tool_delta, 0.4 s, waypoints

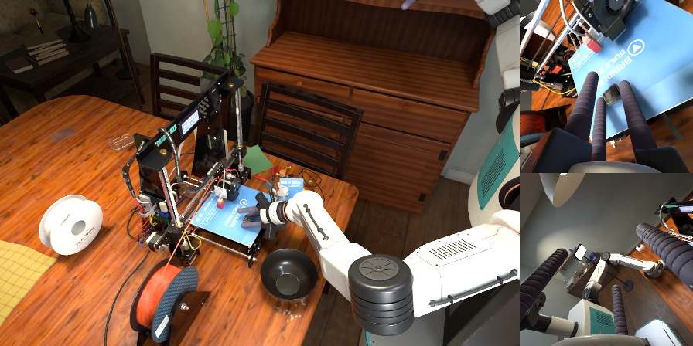R 336 254 935, -58 7 -81, -81 -2 58, 116. L -51 891 705, -74 58 34, 62 41 67, 39. Camera 1003, 0 70 71, 100 0 0

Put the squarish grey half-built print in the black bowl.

R500500500500500500500 L500482462499498500483
